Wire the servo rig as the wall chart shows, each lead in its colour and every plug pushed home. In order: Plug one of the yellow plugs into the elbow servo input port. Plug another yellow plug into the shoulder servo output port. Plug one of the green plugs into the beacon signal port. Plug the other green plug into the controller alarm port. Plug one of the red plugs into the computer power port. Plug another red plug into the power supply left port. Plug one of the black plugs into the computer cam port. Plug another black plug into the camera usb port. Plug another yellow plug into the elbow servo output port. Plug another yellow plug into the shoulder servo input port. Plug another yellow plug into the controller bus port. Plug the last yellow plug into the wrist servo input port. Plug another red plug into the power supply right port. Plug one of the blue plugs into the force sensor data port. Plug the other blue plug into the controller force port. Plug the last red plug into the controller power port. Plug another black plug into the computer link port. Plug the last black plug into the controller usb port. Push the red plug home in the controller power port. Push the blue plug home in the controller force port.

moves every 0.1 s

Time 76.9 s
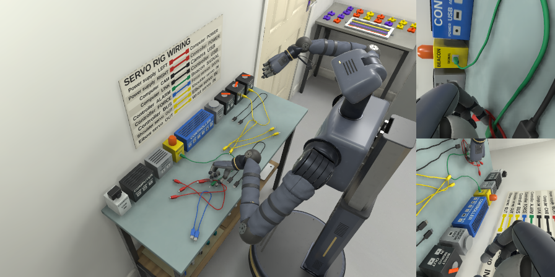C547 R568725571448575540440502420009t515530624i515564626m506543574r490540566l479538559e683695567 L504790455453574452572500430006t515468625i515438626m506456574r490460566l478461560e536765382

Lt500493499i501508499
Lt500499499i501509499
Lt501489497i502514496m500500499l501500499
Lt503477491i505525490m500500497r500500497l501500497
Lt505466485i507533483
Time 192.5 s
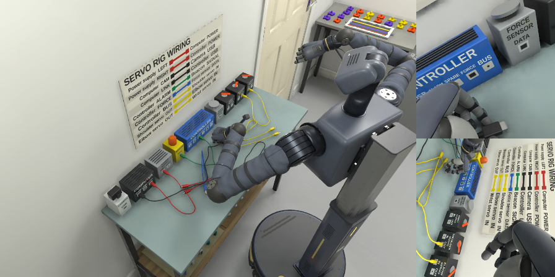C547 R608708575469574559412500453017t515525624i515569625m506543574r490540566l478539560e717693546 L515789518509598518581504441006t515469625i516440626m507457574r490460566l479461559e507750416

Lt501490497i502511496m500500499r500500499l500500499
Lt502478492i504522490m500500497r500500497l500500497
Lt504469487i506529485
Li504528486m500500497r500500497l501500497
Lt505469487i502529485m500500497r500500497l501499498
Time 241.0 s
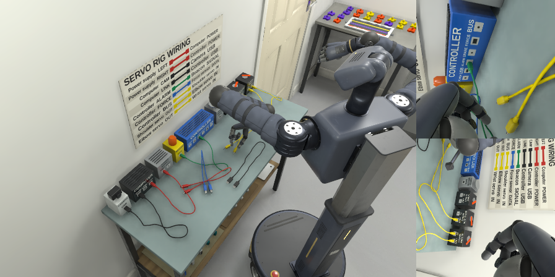C547 R636708576481574564404500472017t515525624i515569625m506543574r490540566l478539560e737693526 L530783504475574438593500462010t515471624i515436625m506457574r490460566l478461559e509698493

L502521505
L501517503
L500512501
L500508500
L500504500
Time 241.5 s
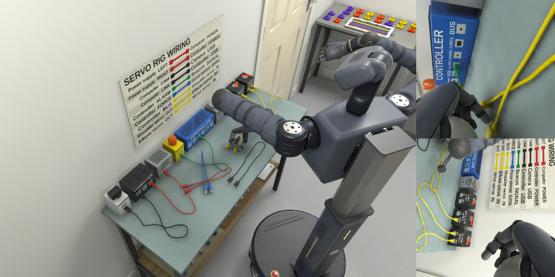C547 R636708576481574564404500472017t515525624i515569625m506543574r490540566l478539560e737693526 L531790506474574438592500461012t515472624i515435625m506457575r490460566l478461559e511704496

hold
Li500499500
hold
Lt500495500i500504500
hold
Lt500495500i500505500
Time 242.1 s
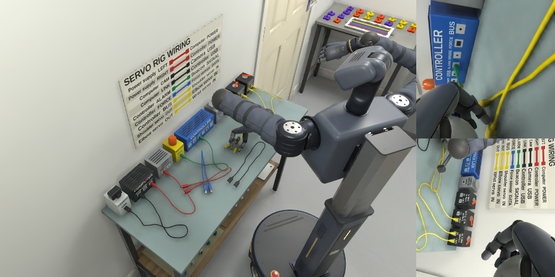C547 R636708576481574564404500472017t515525624i515569625m506543574r490540566l478539560e737693526 L531790506474574438592500461008t515469624i515437626m506457575r490460566l478461559e512704496

Lt500496500i500506500
Lt500496500i501506500
Lt500496500i501507500
Lt500499500i501505499
Lt501489496i502514495m500500498r500500499
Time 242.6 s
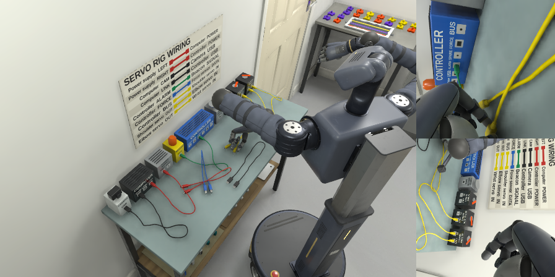C547 R636708576481574564404500472017t515525624i515569625m506543574r490540566l478539560e737693526 L531790506474574438592500461003t515466625i515441627m506457575r490460566l478461559e512704496

Lt503477491i505524489m500500497r500500497l500500497
L500497499t504469485i506530484m500500497l501500497
L500493500t504470486m500500497r500500497
L500487500t503476491i505523490m500500497r500500497l501499498
L500483500t502485495i503515494m500500497l501499498
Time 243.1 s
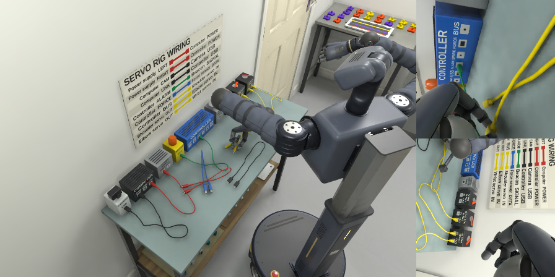C547 R636708576481574564404500472017t515525624i515569625m506543574r490540566l478539560e737693526 L531787506474574438592500461000t515465624i516443626m506456570r490460562l479460556e511702495

L500488500t502486495i503514495m500500497r500500497l500500498
Lm500500497r500500497l500500498
Lm500500497l500500498
hold
L500498501500501500500m500500497r500499498l500499498
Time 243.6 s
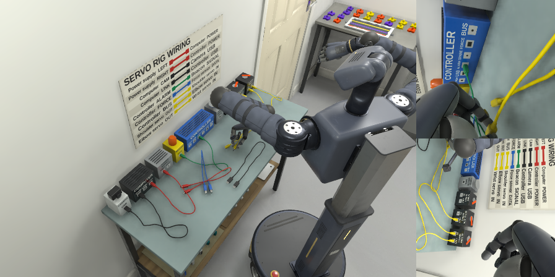C547 R636708576481574564404500472017t515525624i515569625m506543574r490540566l478539560e737693526 L531784506474574438592500461000t515465624i517442626m506456566r490460558l479460553e510700494

L502489505500503500500e501489502
L504478510500506500500e503483503
L506467515500512500500m500499498r499499499l500499499e508468506
L508459519500517500500e513456507
L508454520500519500500e510457501
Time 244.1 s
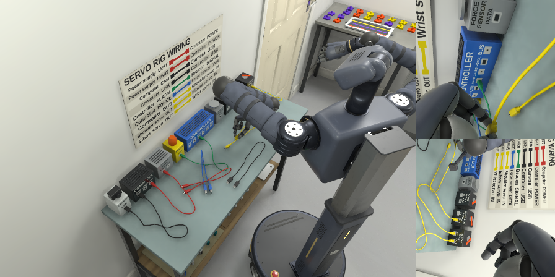C547 R636708576482574564404500472017t515525624i515569625m506543574r490540566l478539560e737693525 L533770512463574444584500446001t515465624i517442626m506455563r490459556l478458551e513686497

L508454520500520500500t503486495r500498499e505463495
L508455522500520500500e505466493
L508456523500520501500
L509458526500520501500
L511462530500520500500
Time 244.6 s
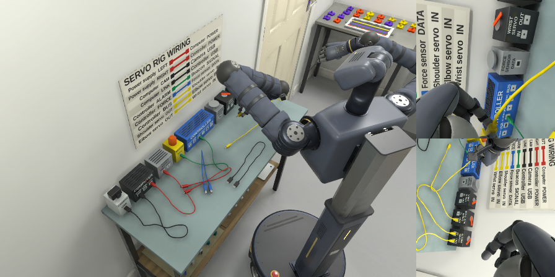C547 R636708576481574564404500472017t515525624i515569625m506543574r490540566l478539560e737693526 L537745526444574462557501418001t516465624i517442626m506455562r490457555l478458551e516668493

L512468534500520500500t503484495i501517494
L513474539501520500500t503481493i502520492e508484497
L514483543501520500500t503478492i503523490e508492502
L514493545500520500500t503475490i505525488e504504506
L514504546500520500500t504473488i505528486
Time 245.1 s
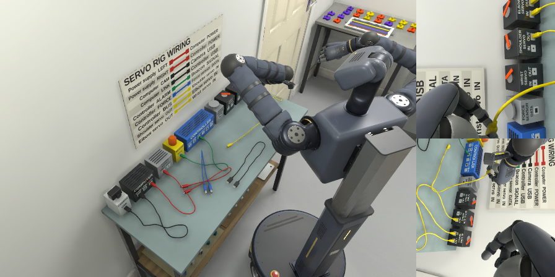C547 R636708576481574564404500472017t515525624i515569625m506543574r490540566l478539560e737693526 L544733549434573485522500403000t516464624i517443626m506455562r490457555l478458551e519662493

L513513545501520500500t504470486i505530484
L512523541501521499500
L511531536501521499500
L509537531501520500500e500522510
L507543526501520500500e499524509
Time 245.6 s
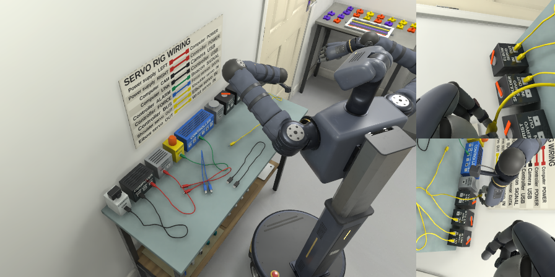C547 R636708576481574564404500472017t515525624i515569625m506543574r490540566l478539560e737693526 L550745572433573511484501401000t516464624i516443626m506455562r490457555l478458551e521672499

L507546522501521499500e495528506
L506548520500521499500
L503548518500520499500
L501547517501519499500e488544498
L497544514501513499500e489546497
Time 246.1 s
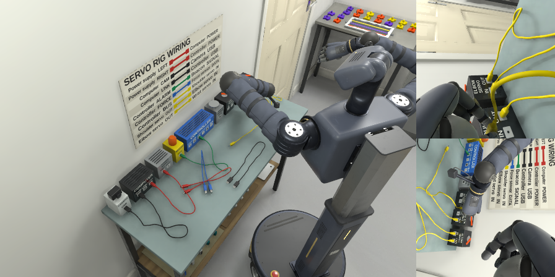C547 R636708576481574564404500472017t515525624i515569625m506543574r490540566l478539560e737693525 L554770585442573536448501414000t516464624i516443626m506455562r490457555l478458551e518690501

L493539511500507499500
L491527509
L491516507
L494507504t503473489i505527487
Lt502481493i503520492
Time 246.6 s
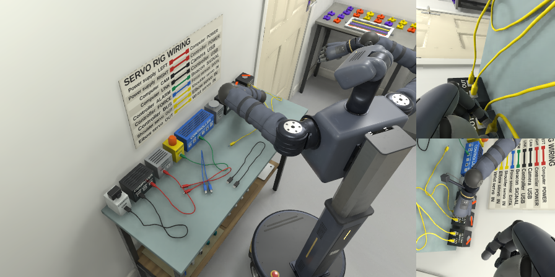C547 R636708576481574564404500472017t515525624i515569625m506543574r490540566l478539560e737693525 L550782590445573539443501418000t516464624i516443626m506455562r490457555l478458551e518701501

Lt502486496i502514495
Lt502486495
L500500499500501500500
L500500499500503499500
L500500499499505498500
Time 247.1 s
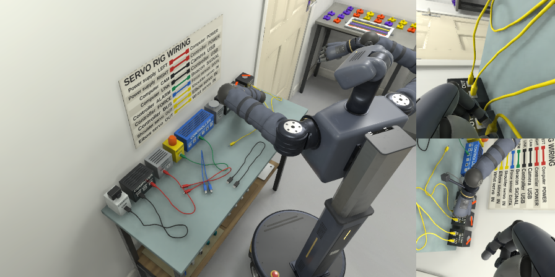C547 R636708576481574564404500472017t515525624i515569625m506543574r490540566l478539560e737693525 L550782589446574541441502419001t516465624i516443626m506455562r490457555l478458551e517701501

L498500500
L497499502
hold
L500500501
hold
